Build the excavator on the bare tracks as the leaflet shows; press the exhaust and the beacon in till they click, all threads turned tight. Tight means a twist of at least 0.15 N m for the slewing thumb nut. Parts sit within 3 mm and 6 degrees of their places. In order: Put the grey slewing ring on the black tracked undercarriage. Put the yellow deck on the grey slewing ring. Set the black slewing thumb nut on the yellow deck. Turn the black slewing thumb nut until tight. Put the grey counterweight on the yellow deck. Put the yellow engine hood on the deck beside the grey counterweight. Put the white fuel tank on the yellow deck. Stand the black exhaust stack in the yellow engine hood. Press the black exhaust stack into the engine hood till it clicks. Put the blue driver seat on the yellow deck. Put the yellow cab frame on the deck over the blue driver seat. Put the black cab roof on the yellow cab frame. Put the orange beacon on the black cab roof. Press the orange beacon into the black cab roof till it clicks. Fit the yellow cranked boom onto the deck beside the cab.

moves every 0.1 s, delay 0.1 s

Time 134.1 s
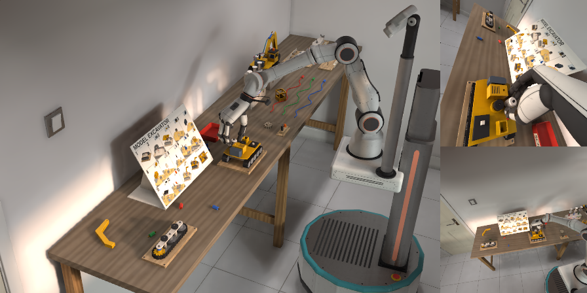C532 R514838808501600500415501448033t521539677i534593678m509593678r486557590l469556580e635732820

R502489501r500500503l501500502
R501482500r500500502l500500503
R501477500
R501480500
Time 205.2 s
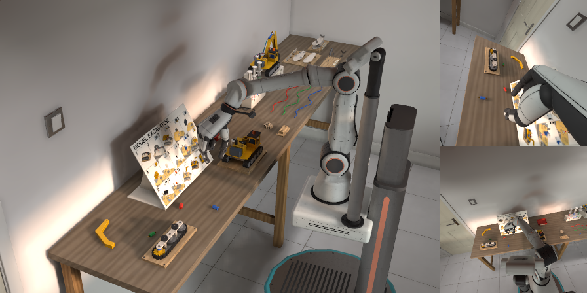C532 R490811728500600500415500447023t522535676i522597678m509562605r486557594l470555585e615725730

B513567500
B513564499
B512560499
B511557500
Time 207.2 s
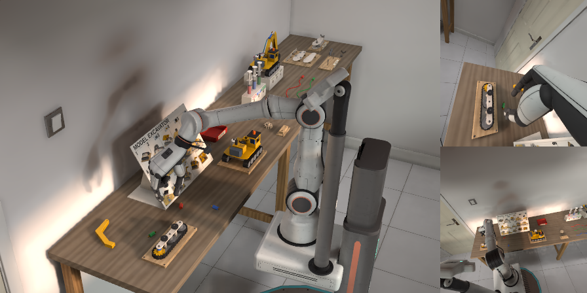C532 R449811668500600500415500447023t522535676i522597678m509562605r486557594l470555585e574725670

R459519501496499497500
R455522502494499497500
R453523501493499497500
R452523502494499498500
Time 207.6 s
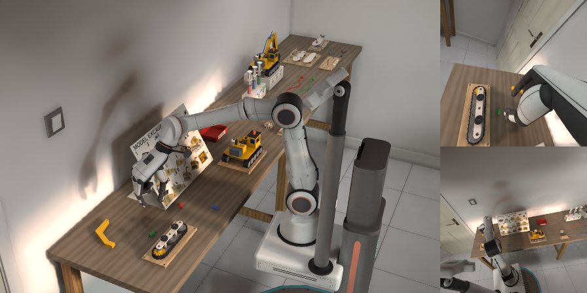C532 R435818668505600495416501446023t522535676i522597678m509562605r486557594l470555585e553728674

R453522502494500498500
R451522502493500497500
R452522501493500497500
R454522501493500498500
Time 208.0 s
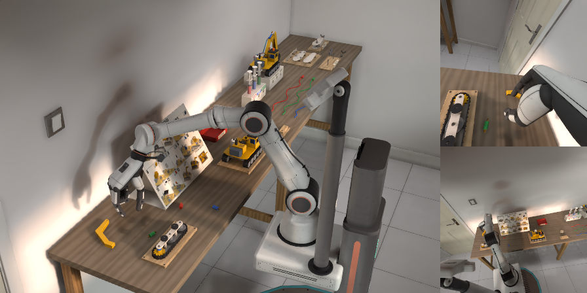C532 R412830668512598485417502444023t522535676i522597678m509562605r486557594l470555585e527740680

R455522502494500499500
R460523502495500499500
R464524501495500499500
R470526501495500499500
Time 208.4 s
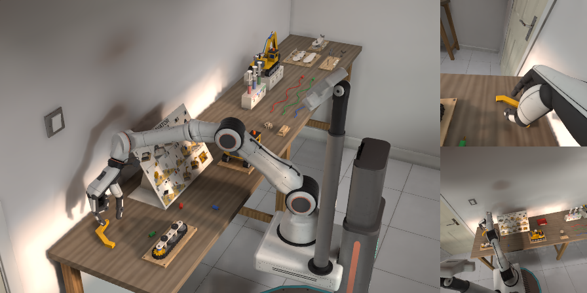C532 R393840668518596477418501443023t522535676i522597678m509562605r486557594l470555585e506759684

R479526502497500500500
R489520502498500500500
R496508501
hold
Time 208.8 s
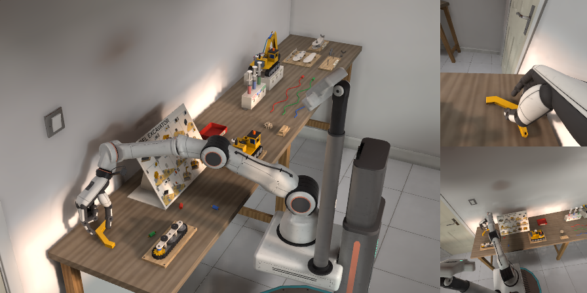C532 R384850668520594473418501442023t522535676i522597678m509562605r486557594l470555585e495778687

hold
hold
hold
hold
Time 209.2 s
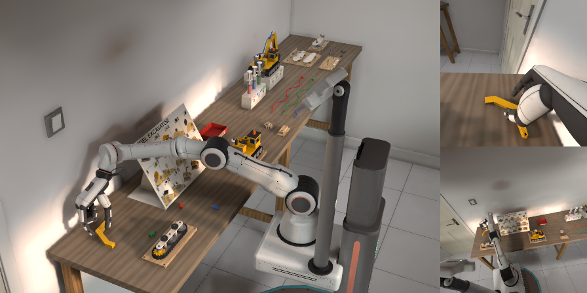C532 R383851668520594472418500443023t522535676i522597678m509562605r486557594l470555585e495778687

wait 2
R503505501
R505512502
R504515502
R502512501
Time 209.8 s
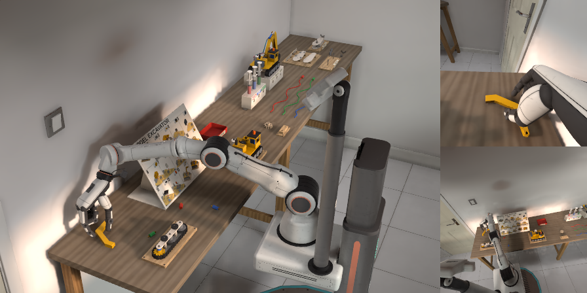C532 R384854668520594472418500443023t522535676i522597678m509562605r486557594l470555585e495778687

R501507500
hold
Rt499500500i499501500
hold
Rt499503500i499499500
R502501501t500505500i500497500
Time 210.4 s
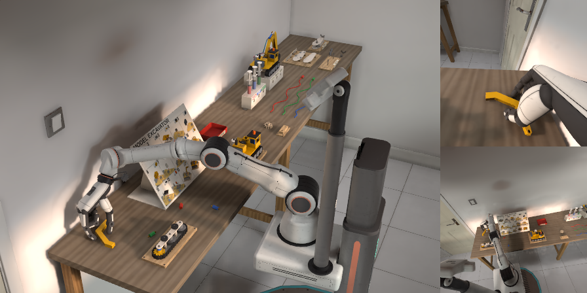C532 R384857668520594472418500443023t522535676i522597678m509562605r486557594l470555585e495778687

R502500501
Rt500505500i500496500
Rt499504500i500496500
Rt499504500i500496500
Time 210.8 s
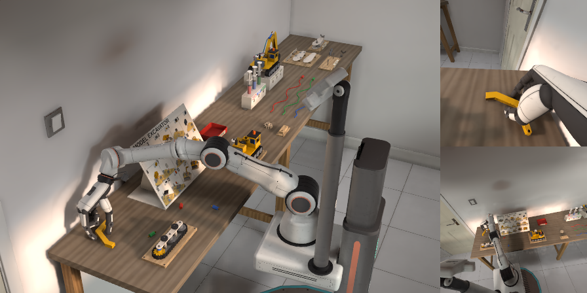C532 R384857669520594472418500443017t522539677i522595678m509562605r486557594l470555585e495778687

Rt499504500i500495500
R501500500t499505500i500495500
Rt499505500i500495500
Rt499505500i500495500
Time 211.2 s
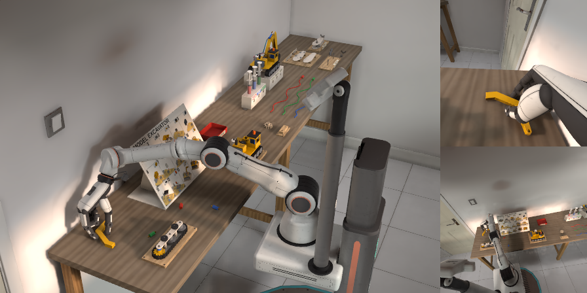C532 R384857669520594472418500443012t522543677i522590678m509562605r486557594l470555585e495778687

Rt499506500i500495500
Rt499506499i500495500
Rt499507499i501494500
R502496499t500509497i501493497m500500499r500500499l500501499
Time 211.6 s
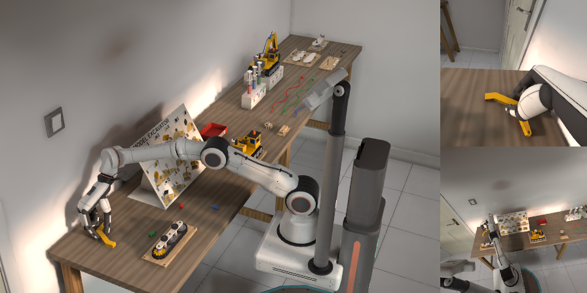C532 R384857669520594472418500443005t522547677i522585679m509562605r486557594l470555585e495778687

R503487499t501516495i503485495m500500496r500500496l501501497
R508474497t502519493i503482493m500499495l501501496
R515463494t502516495i503484495m500500495r500500496l501501496
R522460490t501514496i502485495m500500495r500500496l501501496
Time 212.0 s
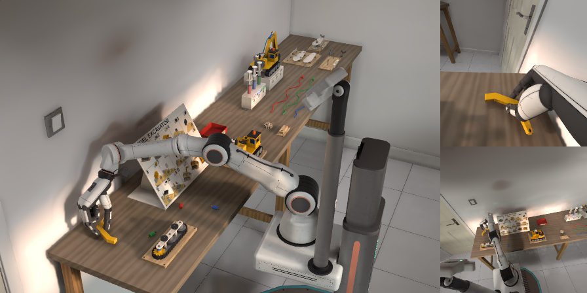C532 R386850667520594472418500443002t522549676i523584678m509561601r486557590l470556581e497774687

R527459487500500500500t501515496i502484495m500500496r500500496
R530458486t502517495i502482494m500500496r499501496l500501497
R531459485t502520494i503480493m500500496r499501496l500501497
R529466486t503521493m500500496r500501496l500501497
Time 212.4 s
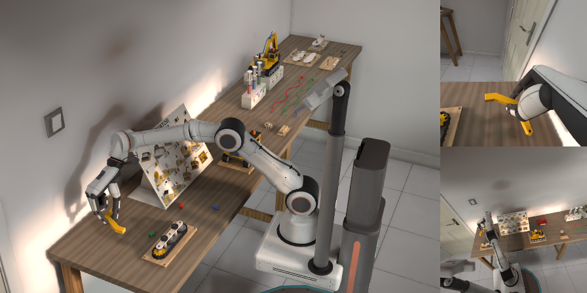C532 R397832662518594472418499443003t522549677i522584678m509562596r486558585l470558577e508756683

R526478487m500500496r500501496l500501497
R519490491m500501496l500501497
R510497496r499502498
Rt502518494i503482493m500502498r499502498
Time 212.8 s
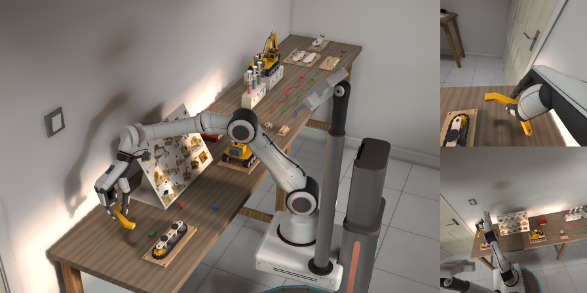C532 R406824657519594472418499443003t522549676i522584678m510563591r486559581l469559573e519746680

Rt502516495i503484494m500501498
Rt501510497i501490497r500502498
Rt501509497i501491497r500502499 B499498500
B497491500
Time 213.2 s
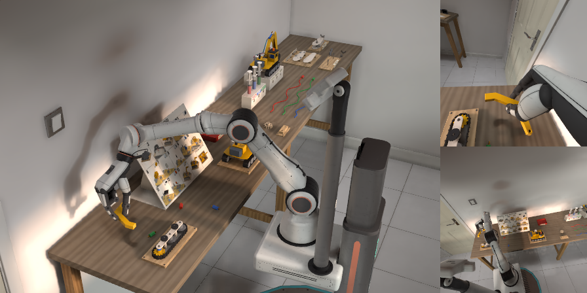C532 R406825657519594472418500443004t522549677i522584678m510564589r486560579l469559572e519745680

B494481500
B492471500
B489462500
B486454500
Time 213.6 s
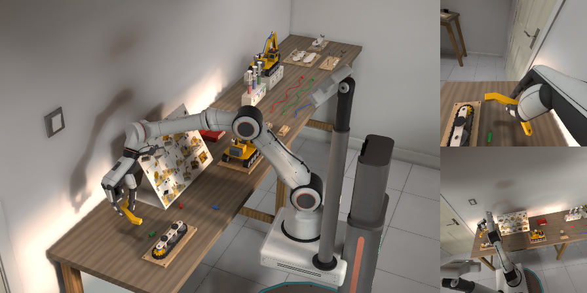C532 R412825665520594472418500443004t522548676i522584678m510564588r486561579l469559572e524745686

B484447500
B483442500
B481438500
B481437500
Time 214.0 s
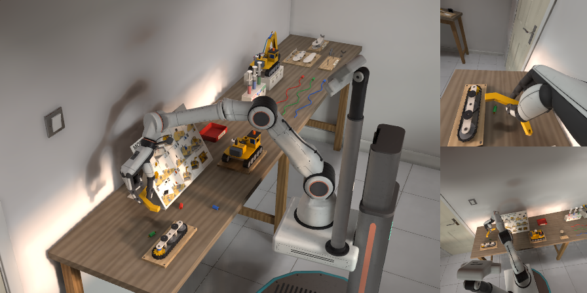C532 R428825685520594472418500443004t522548676i522584678m510564588r486561579l469559572e538746705

B481436500
B482439500
B482443500
B483446501
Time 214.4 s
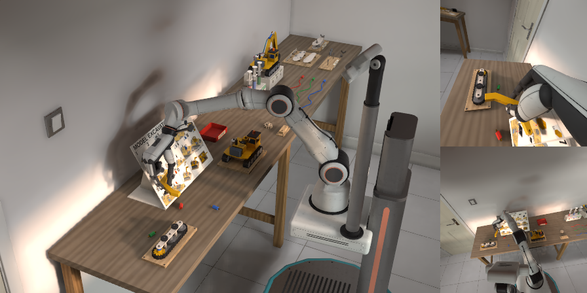C532 R446825707519594472418500443004t522548676i522584678m510564588r486561579l469559572e556746727

B486453500
B489461500
Rt502510498 B491471500
B494481500
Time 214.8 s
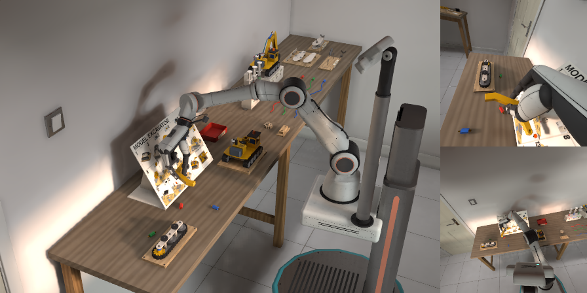C532 R457825722519594472418500443004t522548676i522584678m510564588r486561579l469559572e570746744

B497491500
hold
hold
hold
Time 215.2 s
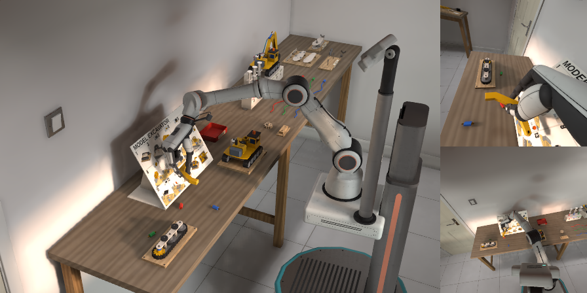C532 R461825725519594472418500443004t522548677i522584678m510564588r486561579l469559572e573746748

hold
R504492504497506496500
R507486508494511492500
R510485513492514491500t502511497i502490497
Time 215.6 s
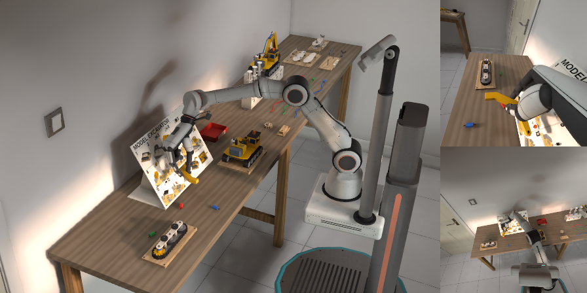C532 R462823726522592468415502448004t522548677i522584678m510564588r486561579l469559572e574745748

R512490514492514490500t502513496i502488496
R513494515492514490500t501511497i501490497
R513496515492514490500t501509497i501491497
R514496515492514490500
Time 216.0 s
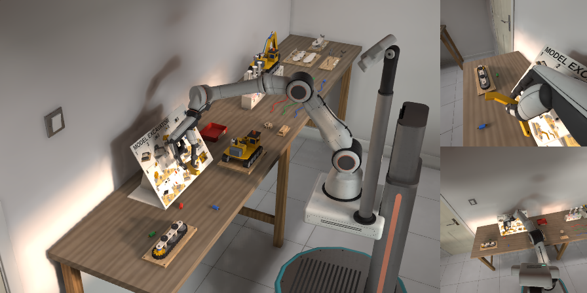C532 R467819731526584452406510466004t523548677i522584678m510564588r486561579l469559572e578743751

R514497514492514490500
R514499515492514490500
R514499514492513490500
R513500514492513490500
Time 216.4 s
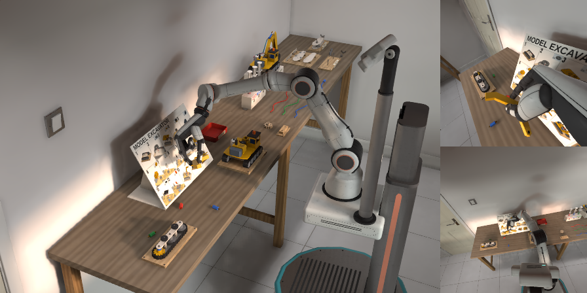C532 R472817737526572436403521485005t523548676i522584678m510564588r486561579l469559572e583740754

R513500513492513491500t501511497i501490497
R514500513491513490500t501510498i501491498
R514500513491513490500
R513500513491513490500t501509498
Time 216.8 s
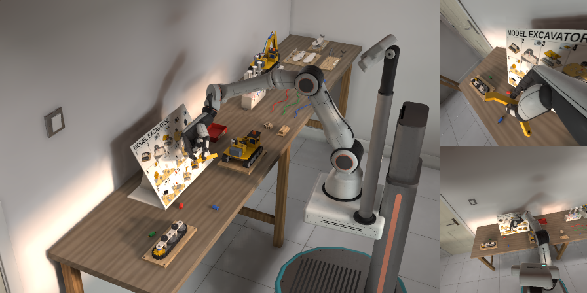C532 R477817742521559422406535501004t523548677i522584678m510564588r486561579l469559572e587738756

R514500513491513490500
R514500512491513490500i502490497
R513500511491513490500
R513501511491513490500
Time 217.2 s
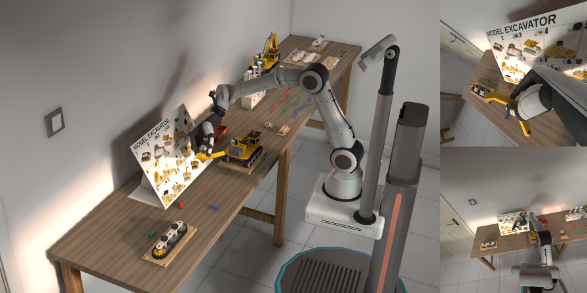C532 R482816747511545411414549514004t523548677i522584678m510564588r486561579l469559572e591736757

R513500511491513490500
R514500511491512490500
R514500511491512490500
R513500510491512491500t501510497i501489496
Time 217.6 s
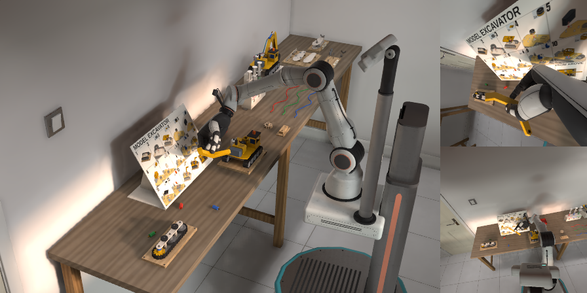C532 R487816751498530405427564522004t523548677i523584678m510564588r486561579l469559572e596734758

R513500510490513491500t501509498i501490497
R514500510489513490500
R513500509490512491500
R512500510490512491500t501509497
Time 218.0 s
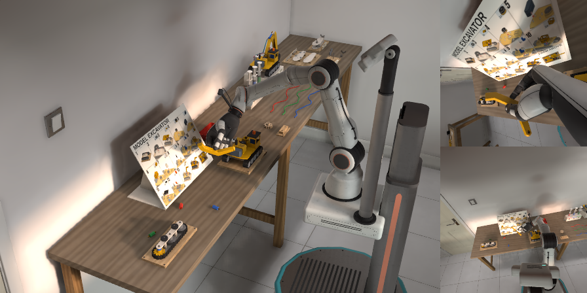C532 R492816756482516403442578524004t523548677i522584678m510564588r486561579l469559572e601732758

R513500510490512491500
R513500509490511491500
R513500509489511490500
R512500509489512490500t501510497i502489496
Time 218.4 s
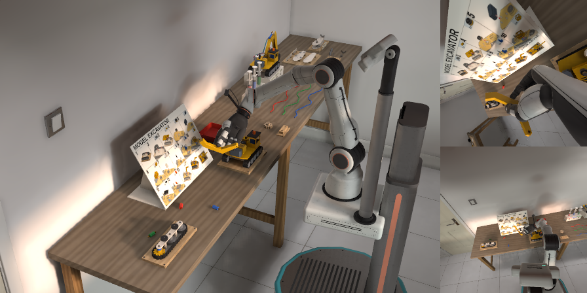C532 R495815760468506406455587521004t523548677i522584678m510564588r486561579l469559572e605730757

R512500509489512491500t501509498i502490497
R512499509489512491500
R512499509489511491500t501510498i501489497
R512500508488511492500t501509498i501490497
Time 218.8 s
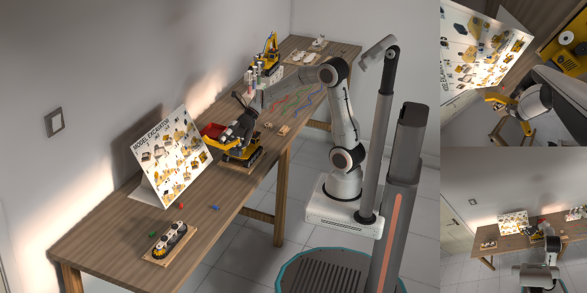C532 R500815765449495414474596510004t523548677i523584678m510564588r486561579l469559572e609729756

R511500508489511492500
R507499505493506495500
hold
R500499500500500500500
